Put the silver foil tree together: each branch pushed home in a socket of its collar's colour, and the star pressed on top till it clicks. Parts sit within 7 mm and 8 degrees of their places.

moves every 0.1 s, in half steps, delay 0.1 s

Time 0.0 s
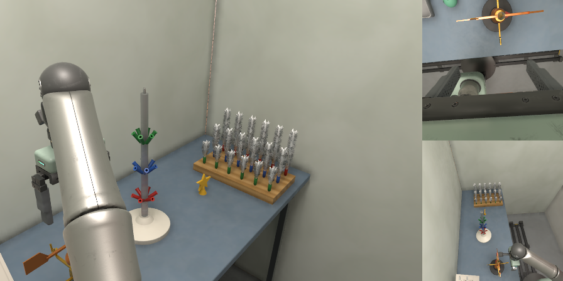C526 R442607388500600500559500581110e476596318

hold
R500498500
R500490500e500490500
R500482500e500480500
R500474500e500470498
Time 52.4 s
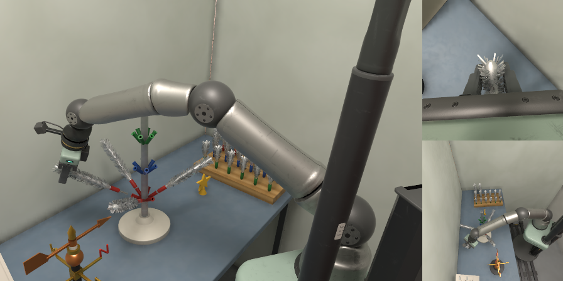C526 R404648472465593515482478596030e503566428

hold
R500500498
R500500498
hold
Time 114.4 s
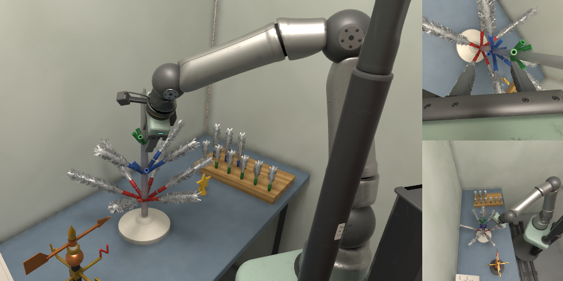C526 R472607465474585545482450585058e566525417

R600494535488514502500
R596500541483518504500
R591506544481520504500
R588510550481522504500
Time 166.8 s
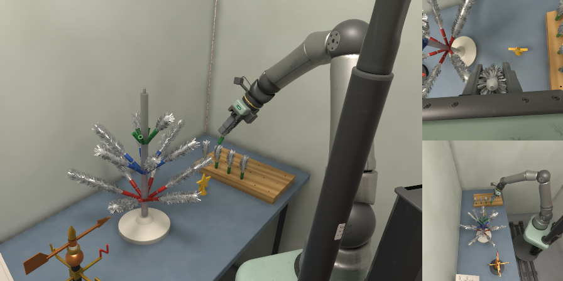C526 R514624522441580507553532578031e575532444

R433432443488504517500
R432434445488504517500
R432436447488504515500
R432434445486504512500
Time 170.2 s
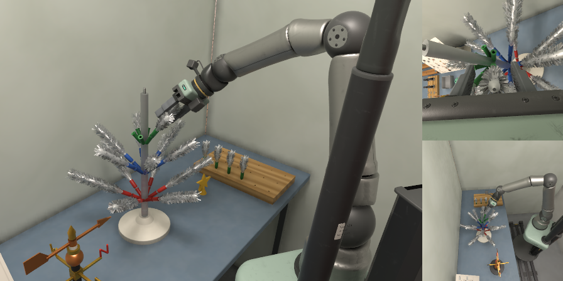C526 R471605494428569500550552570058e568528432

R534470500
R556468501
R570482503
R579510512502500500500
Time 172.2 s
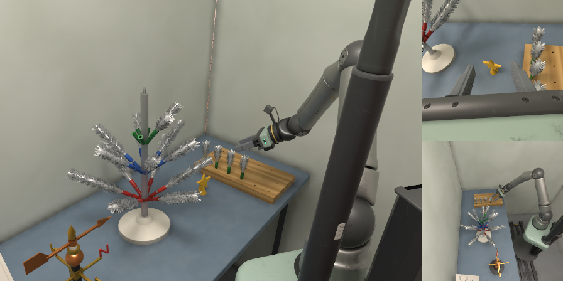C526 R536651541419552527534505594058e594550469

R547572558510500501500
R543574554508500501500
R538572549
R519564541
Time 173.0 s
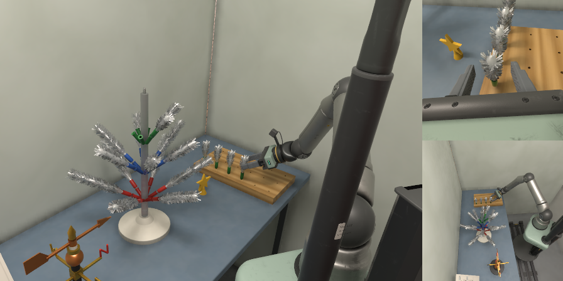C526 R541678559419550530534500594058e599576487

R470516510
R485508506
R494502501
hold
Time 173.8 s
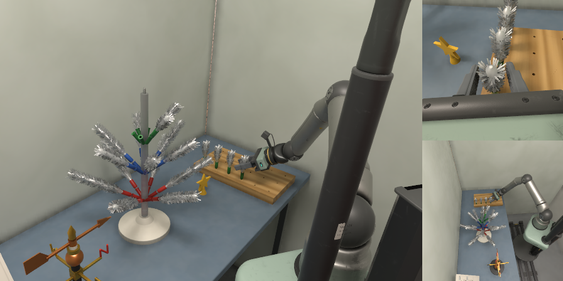C526 R538680560419550530535500594030e597578489

hold
hold
R500500500500500500497
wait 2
R500478500e491482493
R500454500
R498434500
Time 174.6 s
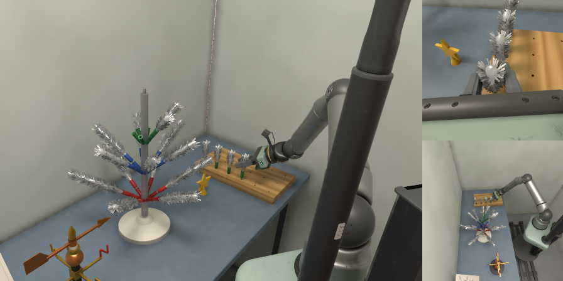C526 R538673560419550530535500594030e596575487

R498424500
R486412498
R472406496
R454408494498502500500
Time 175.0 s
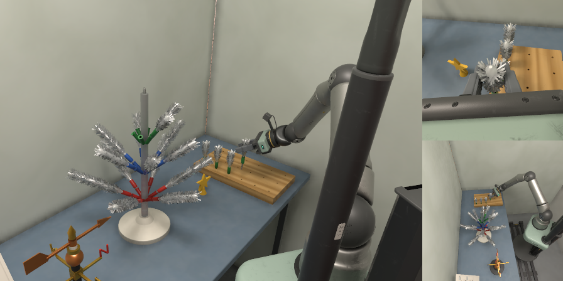C526 R534653560419550531535500594030e593562479

R441416490494502497500
R431424487493504495500
R425432486493504493500
R420442482493504493500
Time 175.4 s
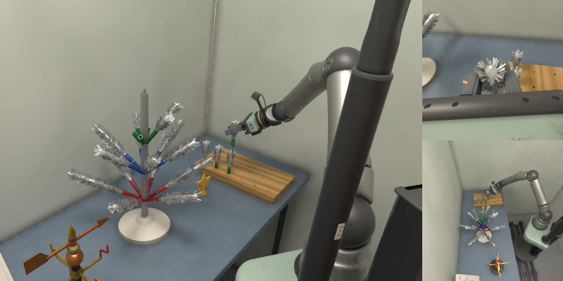C526 R518637557422555530538503592030e583550471

R416448481491504493500
R412450477491504491500
R413454475491504489500
R411458472489504489500
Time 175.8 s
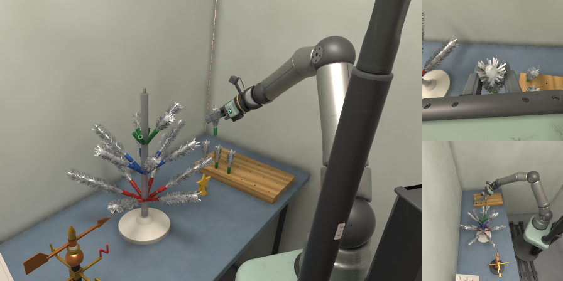C526 R501628552427562528541506591030e571544463

R411462470489504489500
R412462466489504489500
R414462463489502489500
R415464459490502487500
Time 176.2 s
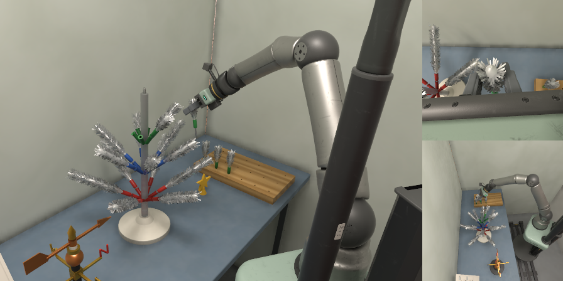C526 R479618544434571524544511589030e558542457

R415466457490502485500e434500467
R415464453488502484500
R418466451488502484500
R424466448488502484500
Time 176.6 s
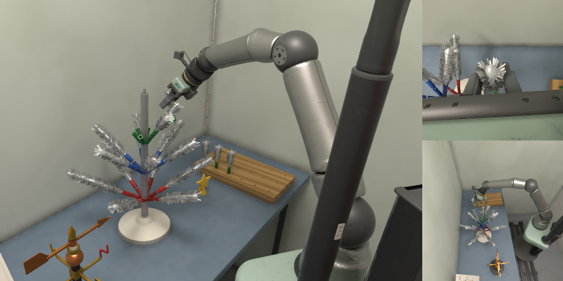C526 R461610534444581518546513588030e544543450

R425466444488502484500
R427464440488500482500
R430464436488500482500
R436464437490500487500
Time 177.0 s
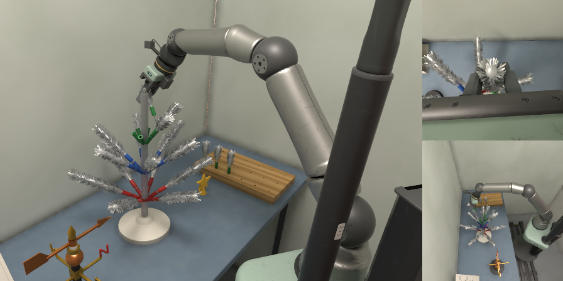C526 R444602520455589510549515586030e532547447

R441466440493500491500
R451468443
R460474448
R481492461498500500500
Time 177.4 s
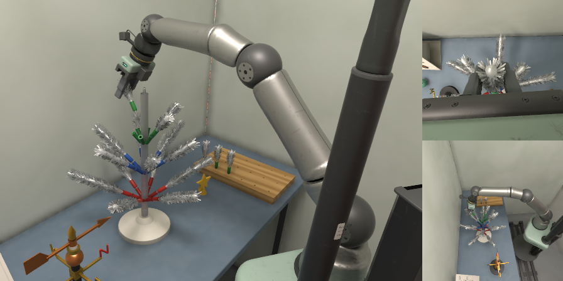C526 R435596508457590509549515586030e526549443

R500512472
R509520481
R512518487
R507512495
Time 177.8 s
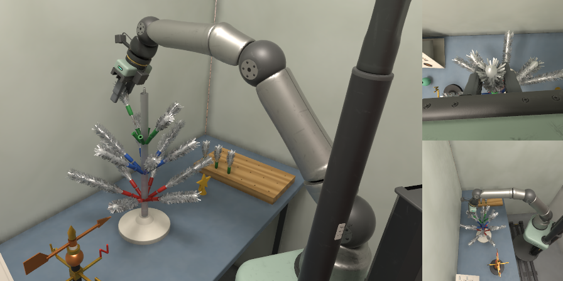C526 R436600505458590508549516586030e528546440

R502506498
hold
hold
R502502498
R504506497
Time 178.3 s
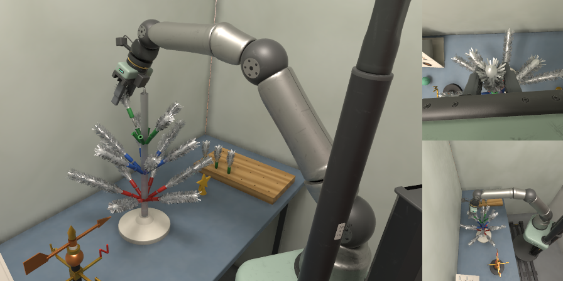C526 R436600504457590508549516586030e529545439

R507508495
R507512495
R509516491
R511520489
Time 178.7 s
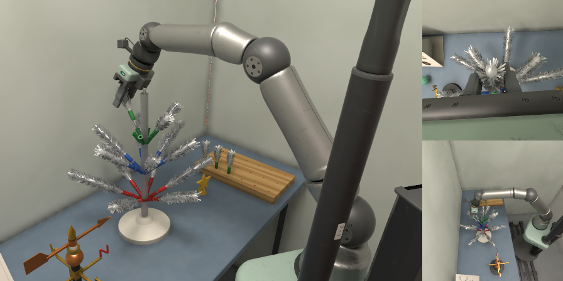C526 R438603503457590508549516586030e530544438

R513520490
R511518491
hold
R502504498
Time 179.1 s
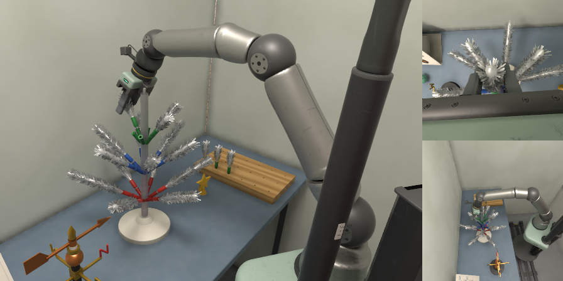C526 R440606501457590508549516586030e532542436

hold
hold
R502506498500500500528
Re495500495
hold
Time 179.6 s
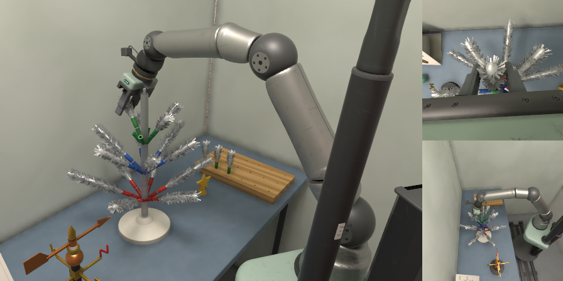C526 R440607501457590508549516586058e532542436

hold
hold
hold
hold
R508478499
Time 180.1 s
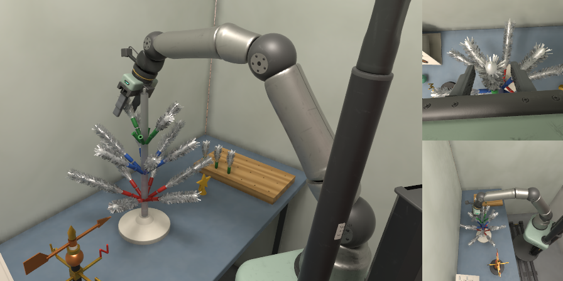C526 R440607501457590508549516586058e531542436

R520458501
R539452513
R552462531
R564484555
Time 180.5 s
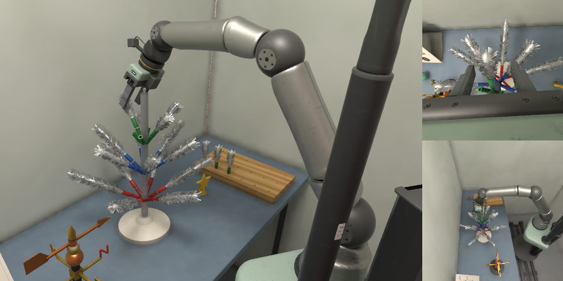C526 R450597506457590508549516586058e537539435

R570508569
R571526574
R572534570
R572538566499500504500
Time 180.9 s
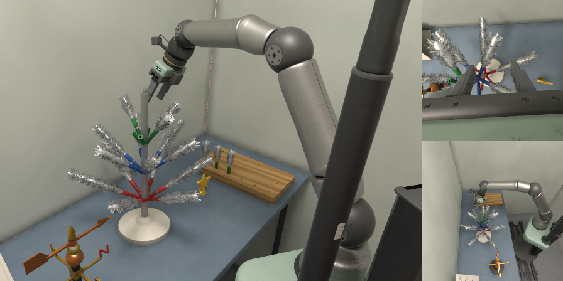C526 R464602519457590508549516586058e542539442

R570544564501502510500
R571546560502504516500
R571548556502504518500e535500527
R572552552504504519500e533502526
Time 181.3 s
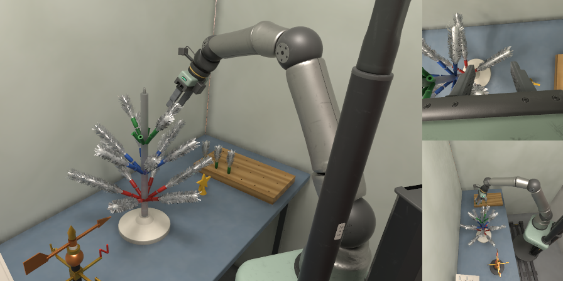C526 R482614534446584510549521585058e549539449

R572554548506504517500
R575556544506506515500
R575558544509506511500
R576562540511506509500
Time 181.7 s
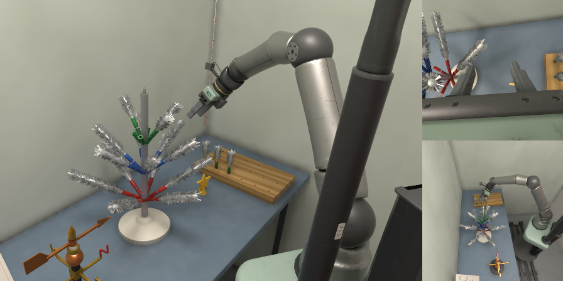C526 R498626544438577517550521584058e558541455

R576564538511506507500
R578564536514506504500
R576566534514506502500
R572568534516506498500
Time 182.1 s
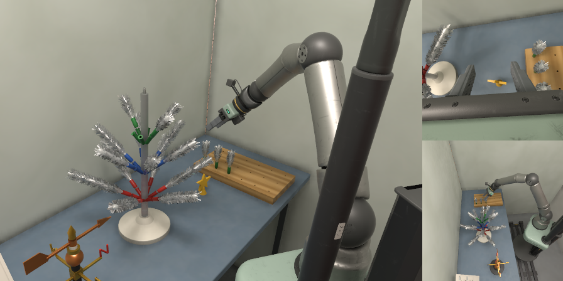C526 R516641552437573528553514583058e567544463

R572572534519506496500e532524534
R570574533517506496500
R566578533515506494500
R556582533511504495500
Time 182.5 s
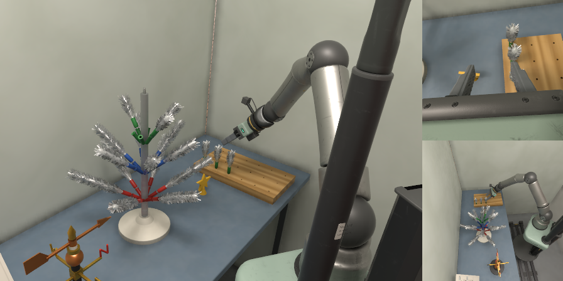C526 R531658559441571539557502582058e574551472

R542582532506502497500
R518576533
R492566531
R476554527
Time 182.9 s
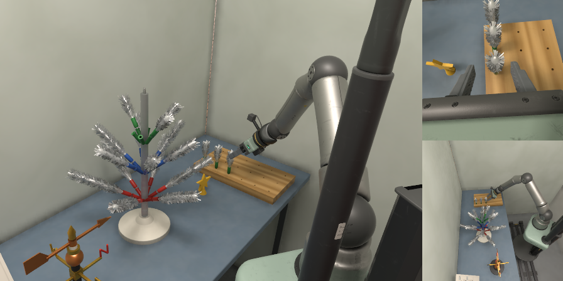C526 R533673565442571541557500582058e578564482

R471542522
R471532518
R478526515
R489514509
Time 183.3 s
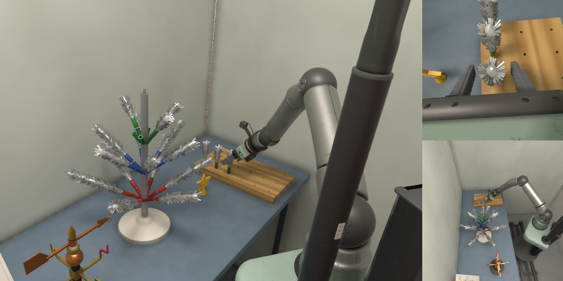C526 R528681570442571541557500582058e575572487

hold
hold
hold
R500500500500500500470
hold
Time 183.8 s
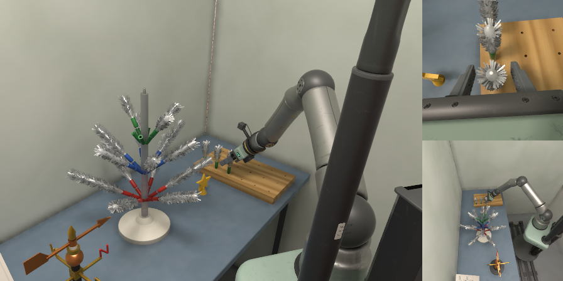C526 R527681570442571541558499582046e575572487

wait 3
R500500500500500500496
hold
hold
R500478500
R500452500
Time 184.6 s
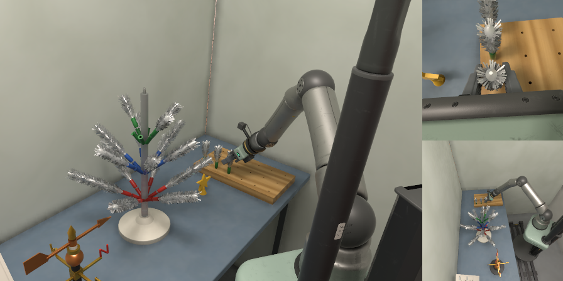C526 R527681570442571541558500582031e575571487

R500430498500500500500
R499420496
R498408488e482440453
R495400479e481434445
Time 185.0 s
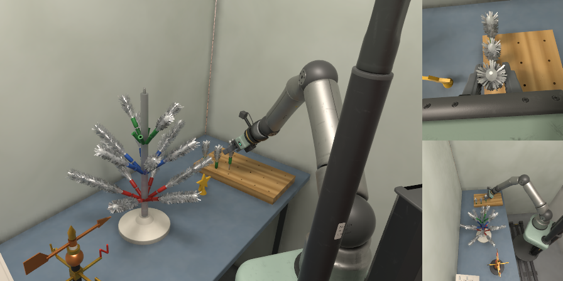C526 R527665569442571541558500582031e572559479

R490398468
R489402462
R486406454500498498500
R484408450501494496500
